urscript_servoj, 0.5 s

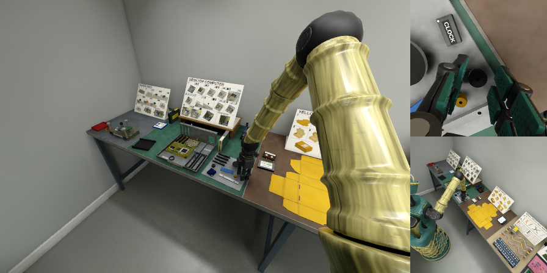R joints 130 14 -2 109 -20 -21 95, 686 -338 37, 0 0 -100, -100 -2 0, 37. Torso joints 722. Base. Head -10 35. Camera 137 -16 728, 81 -14 -57, -17 -98 0
servoj([2.2640, 0.2489, -0.0373, 1.8977, -0.3549, -0.3724, 1.6642])
rq_move(171)
set_torso([0.722])
set_base([0.000, 0.000, 0.0000])
set_head([-0.1744, 0.6122])

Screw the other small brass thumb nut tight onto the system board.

servoj([2.2549, 0.2475, -0.0371, 1.8958, -0.3533, -0.3649, 1.6633])
rq_move(212)
set_base([0.000, 0.000, -0.0001])
set_head([-0.1725, 0.6115])
